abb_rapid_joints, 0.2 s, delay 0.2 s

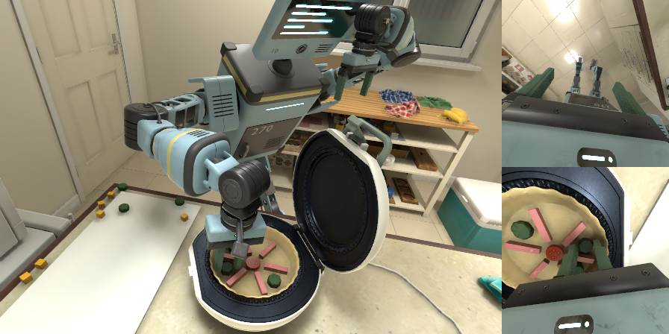R joints -45 125 74 79 -86 93 37, 566 -443 75, -2 -12 -99, -25 -96 12, 31. L joints 157 29 -82 105 132 -105 84, 352 100 311, 0 0 -100, 0 -100 0, 110. Torso joints 393. Base. Camera 896 -635 571, -69 48 -55, 53 84 7
T_ROB_R: MoveAbsJ [-45.3,125.0,73.9,78.8,-86.0,93.3,36.8], vmax, fine, tool0;
T_ROB_R: g_MoveTo 30.6;
T_ROB_L: MoveAbsJ [157.3,29.2,-82.0,105.1,131.7,-104.8,84.1], vmax, fine, tool0;
T_ROB_L: g_MoveTo 110.0;
Set_torso [392.9];
Set_base [0.0,0.0,0.0];

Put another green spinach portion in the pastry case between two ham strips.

T_ROB_R: MoveAbsJ [-41.6,117.3,76.8,87.3,-86.3,99.1,37.8], vmax, fine, tool0;
T_ROB_L: MoveAbsJ [157.4,29.1,-82.0,105.1,131.7,-104.8,84.2], vmax, fine, tool0;
Set_base [0.0,-0.1,0.0];
